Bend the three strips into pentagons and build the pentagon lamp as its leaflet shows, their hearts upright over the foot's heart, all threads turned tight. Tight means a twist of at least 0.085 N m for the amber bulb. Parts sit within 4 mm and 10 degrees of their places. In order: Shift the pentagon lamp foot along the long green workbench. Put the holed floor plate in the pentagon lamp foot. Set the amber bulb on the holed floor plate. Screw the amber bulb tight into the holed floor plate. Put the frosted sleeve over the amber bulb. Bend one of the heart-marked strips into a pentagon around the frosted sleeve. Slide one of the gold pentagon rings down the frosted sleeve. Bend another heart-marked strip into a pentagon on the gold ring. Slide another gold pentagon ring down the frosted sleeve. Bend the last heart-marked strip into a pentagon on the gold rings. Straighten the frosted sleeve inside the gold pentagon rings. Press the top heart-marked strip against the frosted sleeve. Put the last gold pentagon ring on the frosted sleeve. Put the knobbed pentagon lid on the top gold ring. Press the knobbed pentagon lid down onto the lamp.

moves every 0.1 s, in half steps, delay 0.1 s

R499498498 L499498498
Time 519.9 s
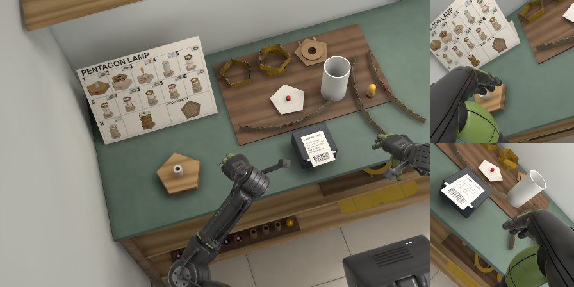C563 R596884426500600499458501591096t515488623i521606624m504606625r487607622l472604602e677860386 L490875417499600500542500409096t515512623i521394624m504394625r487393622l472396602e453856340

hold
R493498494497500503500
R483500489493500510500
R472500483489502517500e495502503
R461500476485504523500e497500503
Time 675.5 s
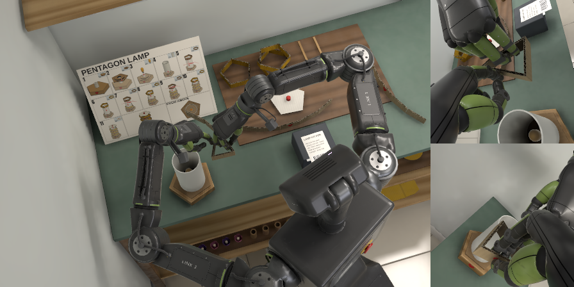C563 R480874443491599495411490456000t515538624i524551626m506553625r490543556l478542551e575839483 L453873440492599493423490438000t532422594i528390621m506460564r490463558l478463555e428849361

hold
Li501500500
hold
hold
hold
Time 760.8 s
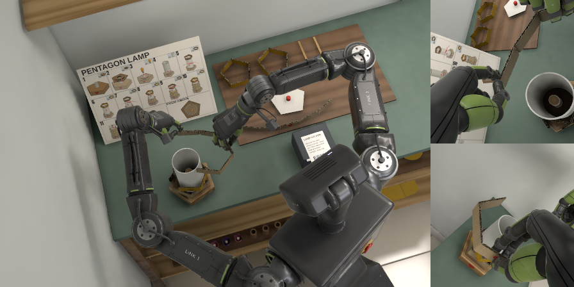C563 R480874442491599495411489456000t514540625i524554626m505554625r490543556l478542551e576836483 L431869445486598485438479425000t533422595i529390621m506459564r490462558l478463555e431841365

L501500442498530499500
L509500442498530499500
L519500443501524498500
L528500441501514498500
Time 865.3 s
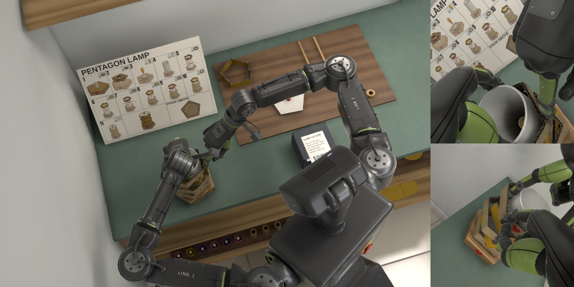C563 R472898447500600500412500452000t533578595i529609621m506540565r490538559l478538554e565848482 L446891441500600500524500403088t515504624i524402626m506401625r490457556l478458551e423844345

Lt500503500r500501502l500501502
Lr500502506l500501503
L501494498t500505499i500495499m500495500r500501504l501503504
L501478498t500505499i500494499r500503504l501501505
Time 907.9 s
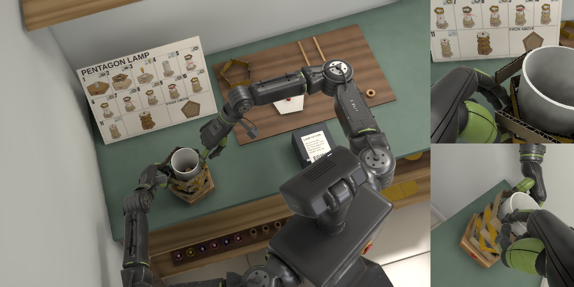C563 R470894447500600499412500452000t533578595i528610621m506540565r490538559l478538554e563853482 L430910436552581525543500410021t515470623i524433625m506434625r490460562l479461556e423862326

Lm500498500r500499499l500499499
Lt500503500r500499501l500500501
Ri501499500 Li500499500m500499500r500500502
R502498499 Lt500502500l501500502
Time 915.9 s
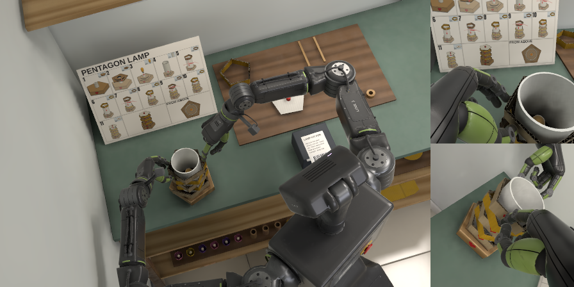C563 R471898453500600500412500453000t533578595i528609621m506540565r490538559l478538554e565855482 L429897436551582525544500410033t516476624i524428625m506428625r490460566l478461560e422856325

R534498504 L479498494i500498500m500498500
R534498506 L481498492
R518498501 L491498495500498500500
Lt500501500
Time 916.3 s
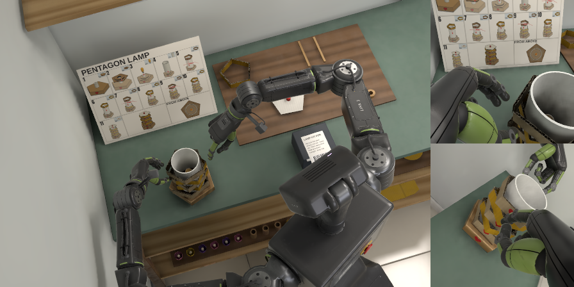C563 R477898454500600500412500453000t533578595i528609621m506540565r490538559l478538554e571855483 L425897435551582525544500410039t515480624i524426625m506426625r490460566l478461560e422857324

hold
hold
hold
hold
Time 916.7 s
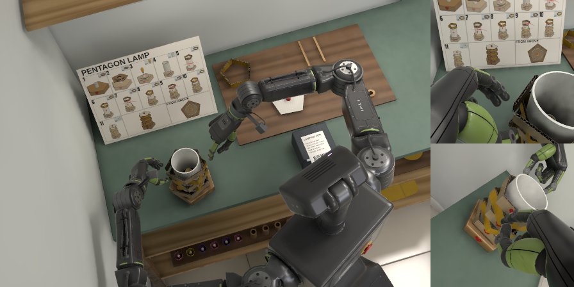C563 R477898454500600500412500453000t533578595i528609621m506540565r490538559l478538554e571855483 L425897435551582525544500410039t515480624i524426625m506426625r490460566l478461560e422857324

hold
R505508497498500506500 L502500499500502500500t500508500i500491500m500491500
R506520493495500509500 L502502499500504500500t500520500i500479500m500479500
R506526493495500509500 L504504499500504500500t500523500i500478500m500477500
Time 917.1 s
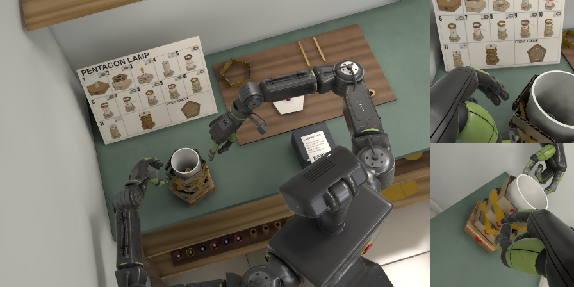C563 R477901453496600498412496453000t533578595i528609621m506540565r490538559l478538554e573857483 L425898435552582524543500409065t515493625i524412626m506412625r490460566l478461560e422857325

R506526493495500509500 L504504499502504501500i500485500
R506526493495500509500e515514498 L504504499
R506526493495500509500 L502504499500504500500
R507526492495498509500 L502506499
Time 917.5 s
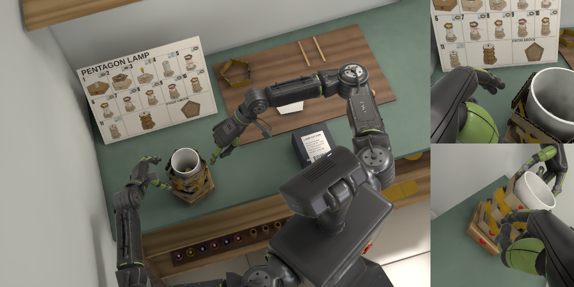C563 R478906452490599495412489453000t533578595i528609621m506540565r490538559l478538554e577861482 L425899434552582523540500409088t515505624i524402626m506402625r490460566l478461560e422858325

R506526493495498509500 L504506501500504500500
R506524493495500509500 L504504501500504500500
R504524493495500509500 L502504499500504500500
R502528492495500509500 L502504499
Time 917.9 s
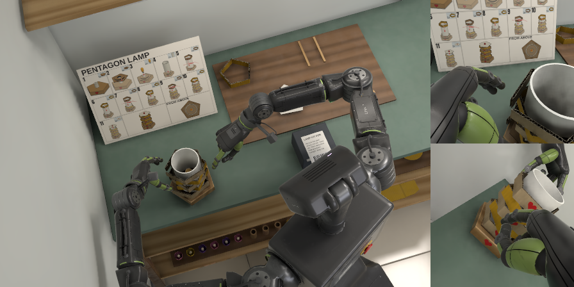C563 R478912450484598491413481453000t533578595i528609621m506540565r490538559l478538554e580865481 L426901435553582522538500407088t515505624i524402626m506402625r490460566l478461560e422860326

R502532494496500507500 L502506499500504500500
R499536498496500507500 L502508499
R496538499496500507500 L502512499500502500500
R497538497498500508500 L504526499
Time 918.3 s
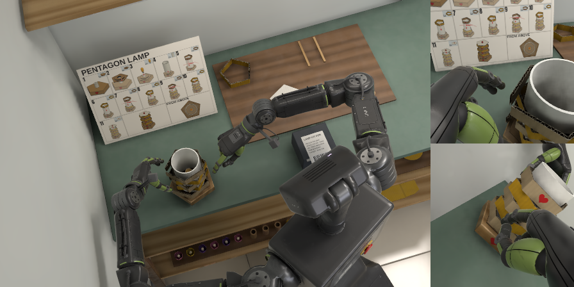C563 R477920450478597488415475454000t533578595i528609621m506540565r490538559l478538554e581871480 L426903435554582520536500407088t515505624i524402626m506402625r490460566l478461560e422861326

R497536497498500508500 L504540499e502512507
R495528496498500506500 L504550499
R495518496499500504500 L504552499
R493510496 L506552500
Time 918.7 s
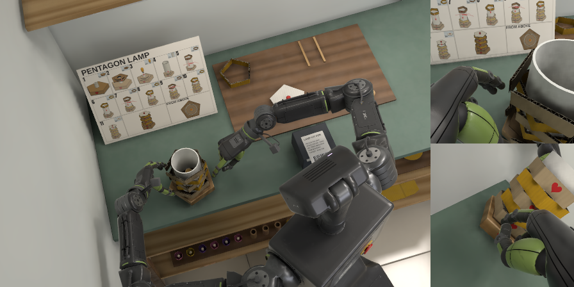C563 R476926449474596486416471455000t533578595i528609621m506540565r490538559l478538554e581876478 L427914435554582520535500406088t515505624i524402626m506402625r490460566l478461560e423865327

R493506496 L506546500
R493504496 L512536501
R493504496 L518524503t500497500i500503499m500503500
R495502496 L514510502t500494501i500501500r500500499l500500499
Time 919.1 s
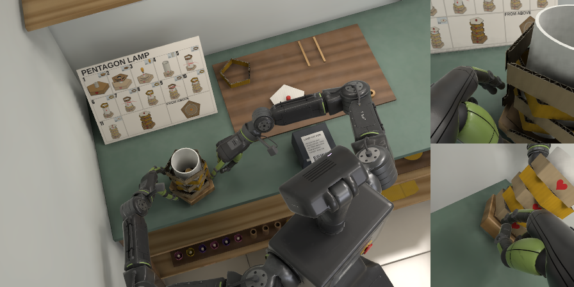C563 R474928448474596486416471455000t533578595i528609621m506540565r490538559l478538554e579877477 L429922435554582520535500406087t515504624i524403626m506402625r490460566l478461560e424869329

R497500497 Lt500495500i500503500m500505500r500499500l501500500
Lt500496500m500502500r500499500
Lt500493500i500505500m500504500r500500499l500500499
L502498501t500499500i500501500m500502500r500501500l500500499
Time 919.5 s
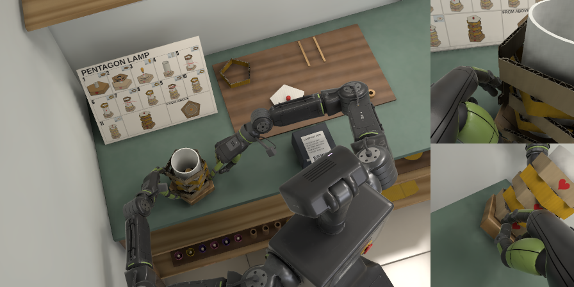C563 R473928448474596486416471455000t533578595i528609621m506540565r490538559l478538554e579877477 L429923435554582520535500406076t515498625i524407626m506406625r490459566l479461560e424869329

Lt500493500i500503500m500505500r500500499
Lt500503500i500500499m501500500r500500501l500500501
Li500500499m500499500
Lt500502500i500501500m500501500
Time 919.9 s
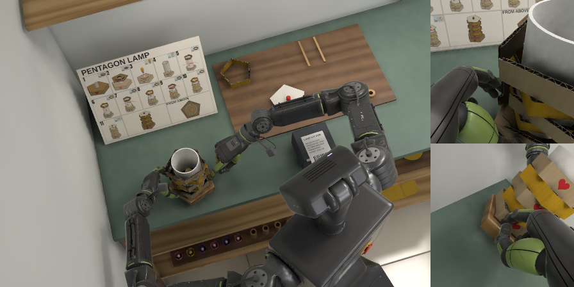C563 R473928448474596486416471455000t533578595i528609621m506540565r490538559l478538554e579877477 L429923436554582520535500406074t515497625i524408625m507409625r490460566l478461560e424869329

R500498500 Lt500496500i500502501m500503500
Lt500490500i500505501m500505500r500500498l501500498
Lt499500500i500502500m500501500r499500500l501500500
R501498498 L500496500500498500500t500496500i500504500m500503500r500500499l500500499
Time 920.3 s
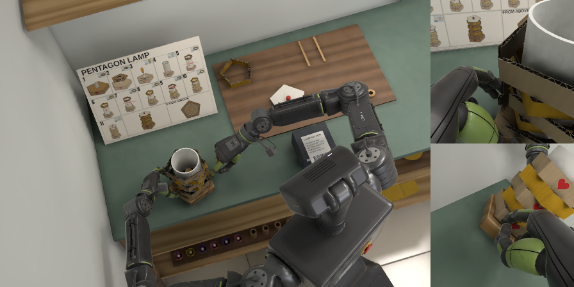C563 R473928448474596486416471455000t533578595i528609621m506540565r490538559l478538554e578877477 L429923436554582520535500406064t515491625i524412626m506412625r490460565l479461559e424869329

Lt500500499i500504499m500503500r500500501l500500501
R501498498 L502498499t500496500i500501500m500502500
L502498499501498502500t500491500i500503500m500505500r500499498l500499498
Lt500498500m500501500r500500501l501500500
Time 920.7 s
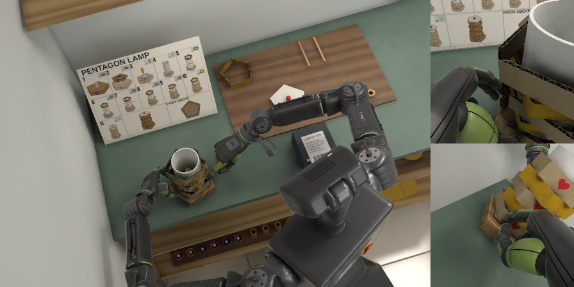C563 R473928448474596486416471455000t533578595i528609621m506540565r490538559l478538554e578877477 L429923436553582522537501407056t515487625i524415625m506416625r490459565l478460558e424869329

R501496498 L501498498500498500500t500494500i500505500m500503500r500500499l500500499
L502498499t500498500i500505500m500505500r500500501l500501501
R501498498 L502498499500498500500t500496500i500505500m500505500l500500501
L502498499500498500500t500497500i500505500m500505500r500500501
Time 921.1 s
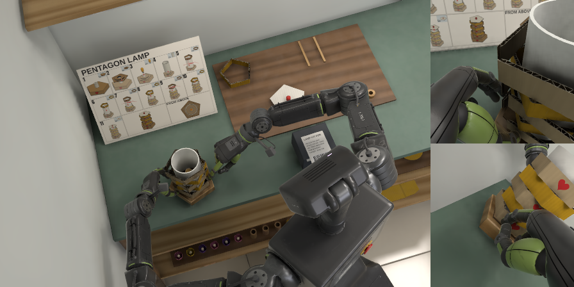C563 R473928448474596486416471455000t533578595i528609621m506540565r490538559l478538554e578877477 L429923436553582522538500408049t515484625i524420625m506420625r490460565l478461559e424869328

R501498498 L500498500500496500500t500496500i500505500m500505500
L500498500500496500500t500496500i500505500m500505500
R500498500 L501496498500496500500t500496500i500505500m500505500
R500498500 L502496499500496500500t500496500i500505500m500505500
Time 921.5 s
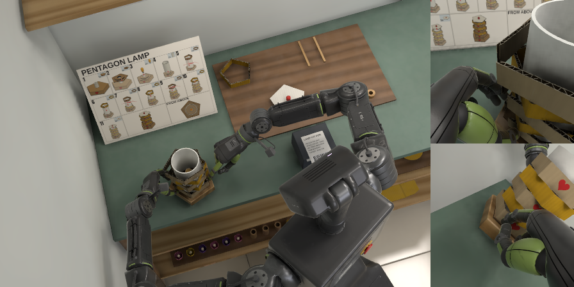C563 R472928448474596486416471455000t533578595i528609621m506540565r490538559l478538554e578877477 L429923436552582524541500409039t515480625i524426625m506426625r490460566l479461560e424869328

R501498498 L502498499500496500500t500496500i500505500m500505500
R501498498 L502498499500494500500t500499500i500501500m500501500
R501498498 L502498499500494500500t500493498i500504499m500503499r500500499l500500499
L502498499500494500500t500495500i500505500m500505500r499500500l501500500
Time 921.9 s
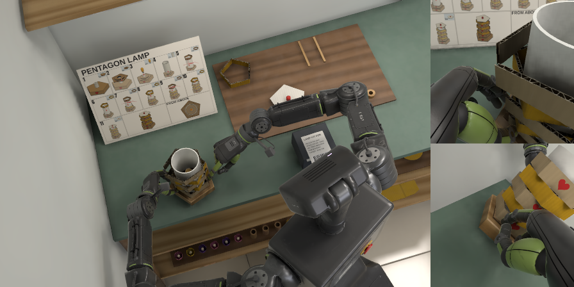C563 R472928448474596486416471455000t533578595i528609621m506540565r490538559l478538554e578877477 L429923436551582526545500411029t515474624i524431625m506431625r490460566l479461559e424868327

L502498499500494500500m500504500r499500500
Lt500501500i500499500m500499500
R504498499 L499498498t500502500r501500500
R510498501 L493498496t500503500m500497500
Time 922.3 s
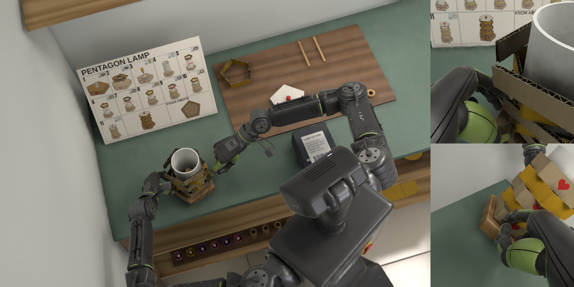C563 R472928448474596486416471455000t533578595i528609621m506540565r490538559l478538554e578877477 L429923436551582527547500412026t515473624i524433625m506432625r490460566l479461560e424867327

R520496504 L483498493t500503500i500498500
R531492507 L477498493
R529492507 L479498494
R516494503
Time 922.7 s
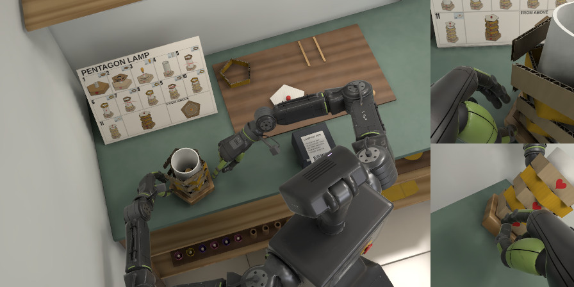C563 R478927449474596487416471455000t533578595i528609621m506540565r490538559l478538554e583876478 L424923435551582527547500411031t515476624i524431625m506431625r491460566l479461560e424868326

hold
hold
R500496500 L502496499t500502500i500498500m500498500
R500486500501500498500e494484507 L502492499499504502500t500514500i500486500m500486500
R500476500501500496500e493480508 L502490501499508502500t500520500i500480500m500480500
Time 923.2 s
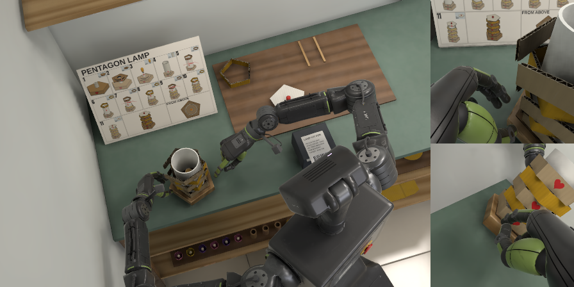C563 R478926450475596487416471455000t533578595i528609621m506540565r490538559l478538554e583875478 L424922434551582526545500411037t515479624i524427625m506427625r491460566l479461560e424868326

R502472501502500494500 L501488502500508500500i500483500m500483500
R502470501502500494500 L502490501500510500500e499496510
R500470500503500497500 L502488501502510501500
R500470500503500497500 L501488502500508500500
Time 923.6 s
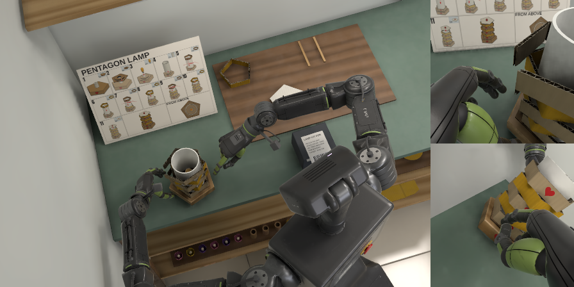C563 R478920450478597488415475454000t533578595i528609621m506540565r490538559l478538554e582871480 L424920435552582523539501408071t515496624i524410625m506410625r491460566l479461560e424867328

R500470500502500494500 L501488502500508500500
R500468500 L501486502500510500500
R499468498 L502488501500510500500
R498468499499500502500 L502482501500508500500
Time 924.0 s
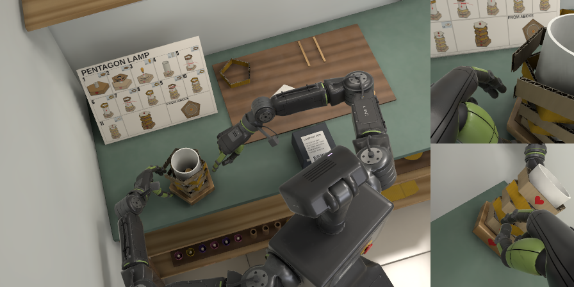C563 R477914450481597489414478454000t533578595i528609621m506540565r490538559l478538554e581868481 L424918435554582519533500405071t515496624i524410625m506410625r491460566l479461560e424868330

R497466497499500504500 L502468501
R495464496496500507500 L504456501500502500500
R493464496495500509500 L504448499
R492470498496500507500 L504444499
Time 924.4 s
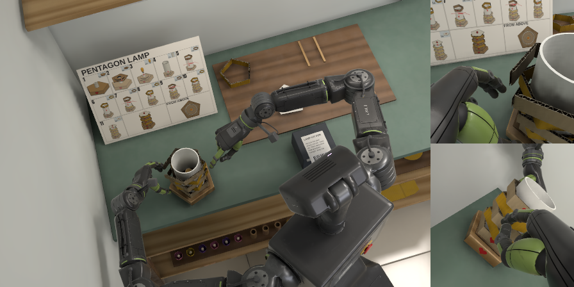C563 R476906450476596486415472455000t533578595i528609621m506540565r490538559l478538554e581866481 L425908436554582518531500405071t515496624i524410625m506410625r491460566l479461560e423864330

R490478497 L506442500
R491486495 L506446500
R491490495 L512458503e496474501
R491492495 L517470505t500497500i500501500m500501500e496480505
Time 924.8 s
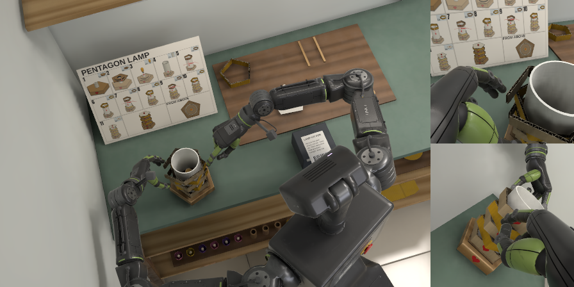C563 R473903449475596486416471455000t533578595i528609621m506540565r490538559l478538554e579866481 L426899436554582518531500405071t515496624i524410625m506410625r491460566l479461560e422859329

R493494496 L516482503t500493500i500503500m500503500l500500499
R497496497 Lt500495500i500505500m500505500l499500500
R499498498 L502498499500498500500t500495500i500503500m500503500
L502500499500496500500t500497500i500505500m500504500
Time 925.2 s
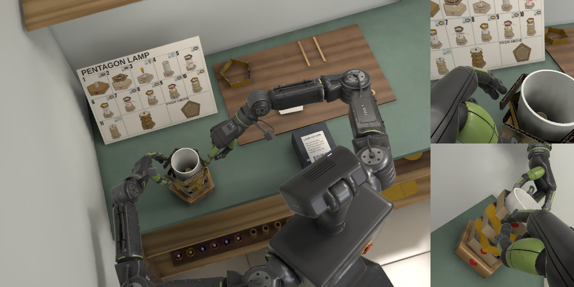C563 R472903449475596486416471455000t533578595i528609621m506540565r490538559l478538554e578866481 L428897436554582518532500405061t515490624i524414625m506414625r491460566l478461560e422858329

L505498497t500496500i500502500m500501500l501500500
L505498497500498500500t500491500i500504500m500504500r499500498l501500498
L504498499500496500500t500496500i500505500m500505500r499500500l501500500
L504498499500496500500t500496500i500505500
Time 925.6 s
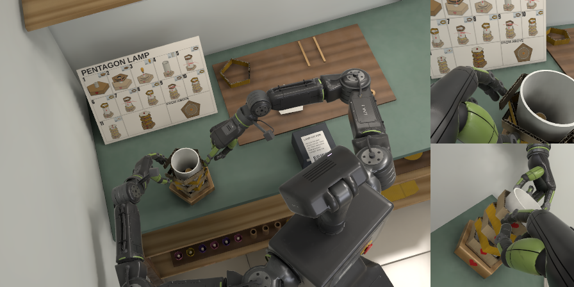C563 R472903448475596486416471455000t533578595i528609621m506540565r490538559l478538554e578866481 L429897436554582519534500406050t515484624i524420625m506419625r490460565l479461559e422857328

R500498500 L503498497500496500500i500505500m500505500l500500501
L503498497500496500500t500498500i500501500m500501500
L502498499500496500500t500492499i500504499m500504499r500500498l500500498
L502498499500494500500t500497500i500505500m500505500r501500500l501500500
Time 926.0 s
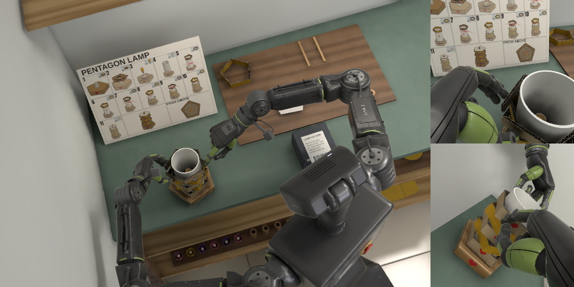C563 R472903449475596486416471455000t533578595i528609621m506540565r490538559l478538554e578866481 L429897436553582521536500407044t515481624i524423625m506422625r490460565l479461559e422857327

L503496497500494500500t500497500r500500501l500500501
L505496497500494500500t500498501i500504501m500504501l500500501
L503498497499492502500i500504500m500504500
R501498498 L503498497499492502500t500497500i500505500m500505500
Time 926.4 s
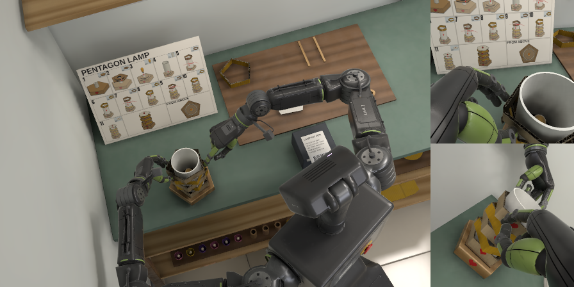C563 R472903449475596486416471455000t533578595i528609621m506540565r490538559l478538554e578866481 L429897436552582523541500409034t515477624i524429626m506428625r490460566l478461560e422856326

L503496497502492501500t500496500i500506500m500505500
L504498499502490501500t500496500m500505500
L504498499500494500500t500496500
L502498499t500499500m500501500
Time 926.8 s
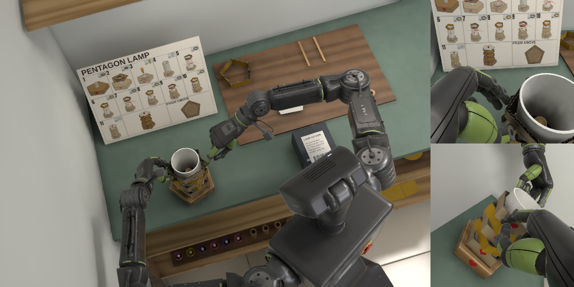C563 R472903449475596486416471455000t533578595i528609621m506540565r490538559l478538554e577866481 L429897436550582527547501412024t515473624i524434626m506434625r490460566l478461560e422855324

R506498500 L495498496i500499500m500499500
R514496502 L489498495t500502500i500497500m500497500
R527494506e527492502 L481498492t500503500i500496500m500496500
R535492508e533490501 L478498491
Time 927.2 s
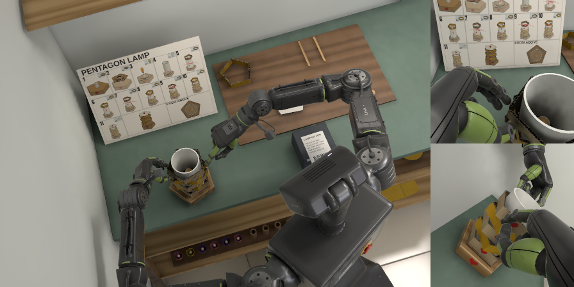C563 R475903449475596486416471455000t533578595i528609621m506540565r490538559l478538554e581865481 L426897435550582527547500412028t515474624i524432626m506431625r490460566l478461560e422856324

R524492505e520490502 L485498494
Re506500500
hold
hold
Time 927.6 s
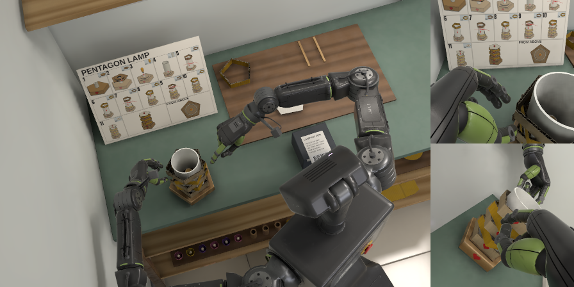C563 R477902450475596486416471455000t533578595i528609621m506540565r490538559l478538554e583864481 L424897434550582527547500412031t515476624i524430626m506430625r490460566l478461560e422856323

hold
hold
R502498499
hold
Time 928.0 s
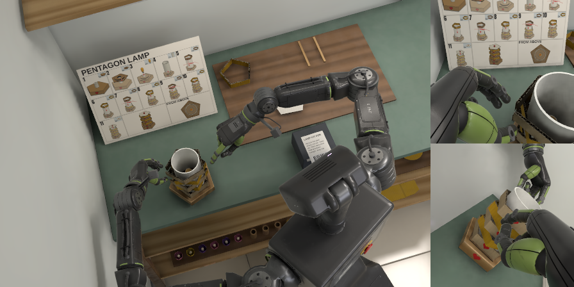C563 R477902450475596486416471455000t533578595i528609621m506540565r490538559l478538554e583864481 L424897434550582527547500411031t515476624i524430626m506430625r490460566l478461560e422856323

Lt500502500i500498500m500499500
R505488510 L504498501500504500500t500504500i500496500m500497500
R510474522 L507500506500512500500i500497500
R516486538 L510500509500516500500
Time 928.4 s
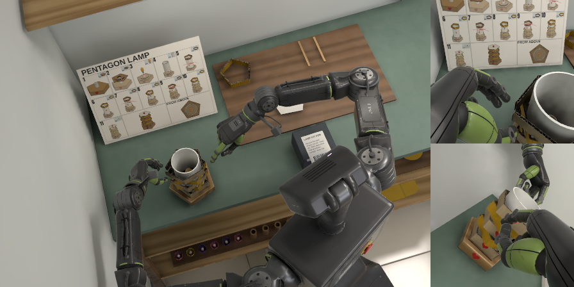C563 R479899453475596486416471455000t533578595i528609621m506540565r490538559l478538554e584863481 L425897435552582524541500409037t515479624i524427626m506427625r490460566l478461560e422856325

R521512550 L510500509500516500500
R518520539 L510500507500516500500
R510508515 L513500506500512500500
L512498503500506500500
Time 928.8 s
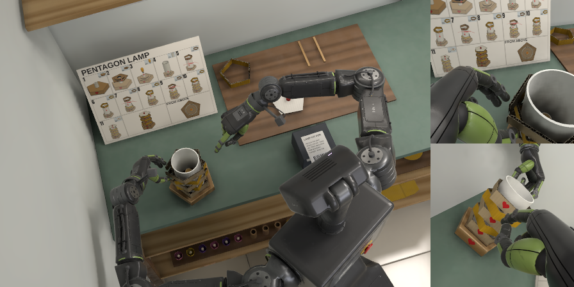C563 R481902460475596485416471455000t533578595i528609621m506540565r490538559l478538554e588865481 L427898437554582519533500405038t515480624i524427626m506427625r490460566l478461560e422858329

R501498498 L510496501
L508496500
R501498498 L506498500
hold
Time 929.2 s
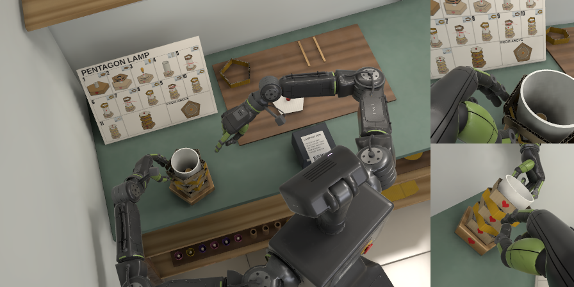C563 R481902460475596486416471455000t533578595i528609621m506540565r490538559l478538554e588865481 L429898437554582518532500405038t515480624i524427626m506427625r490460566l478461560e422858329

hold
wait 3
R501496498 L501498496
hold
L501496498
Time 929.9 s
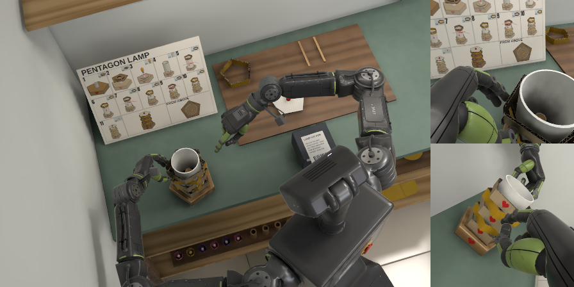C563 R481902460475596486416471455000t533578595i528609621m506540565r490538559l478538554e588864481 L429898437554582518532500405038t515480624i524427626m506427625r490460566l478461560e422858329

hold
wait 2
Rt499490511i499500501m500499506
Rt496466527i498498502m500503528r500500501l500500501
Rt490437531i496496503m500527554r500501503l501500502
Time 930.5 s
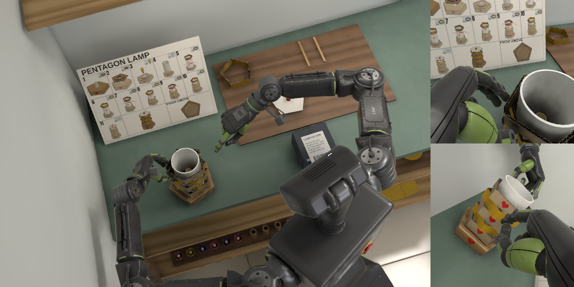C563 R481902460475596486416471455000t532568606i528610622m506538573r490538559l478538554e588864481 L428898437554582518532500405038t515480624i524427626m506427625r490460566l478461560e422858329

Rt487431520i496496502m500559553r500502506l501501504
Rt486442504m501557532
Rt490464496m501538508l500500502
Rm501519499l500500501
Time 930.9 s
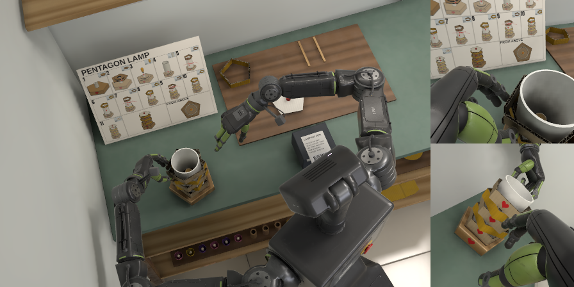C563 R481902460475596486416471455085t518499626i524606624m506593626r490540564l479539558e588864481 L428898437554582518532500405038t515480624i524427626m506427625r490460566l478461560e422858329

Rr500500501l500500501
hold
Rm500502500
R502486507500510500500t500517501i500485501m500487500
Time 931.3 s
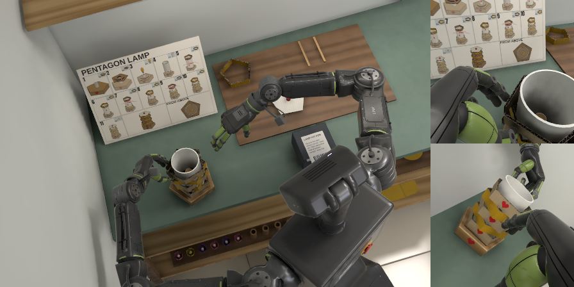C563 R481902460475596486416471455096t515488623i524606624m506606625r490540566l478539559e588864481 L428898437554582518532500405038t515480624i524427626m506427625r490460566l478461560e422858329

R505464524501530498500m500487500
R508458544503544497500t500515501i500487500m500488500
R510472564504548495500t500512500i500489500m500488500e524464503
R511490574502550494500t500514500i500488500m500488500
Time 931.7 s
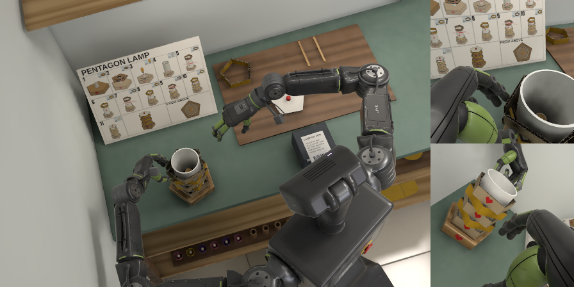C563 R482896468474596493407473476071t515505624i524590625m506592625r490540566l478539559e592858481 L429898437554582518532500405038t515480624i524427626m506427625r490460566l478461560e422858329

R509502576499550496500t500514500i500488500m500488500
R509508576499550496500t500511500i500488500m500488500
R511514576502550494500t500509500i500488500m500488500
R509516574502552494500t500508500i500490500m500488500
